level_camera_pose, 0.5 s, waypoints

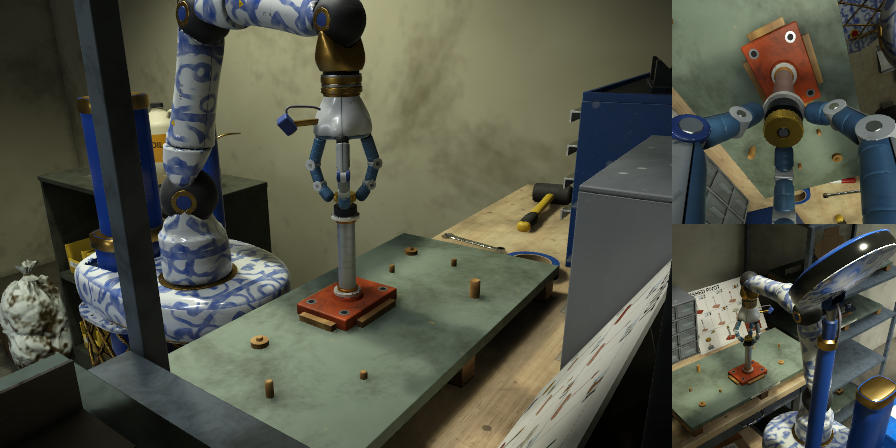R 6 229 841, 0 100 0, 3 0 100, 40, tips 0 -28 147, 25 14 146, -24 14 147. Base. Camera 477, -1 31 95, 100 3 0
R501557460500600500503500600040t500500500i500500500m500500500 B500500500

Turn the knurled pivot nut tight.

R501557460500600500503500600028t500508499i493496499m508495499
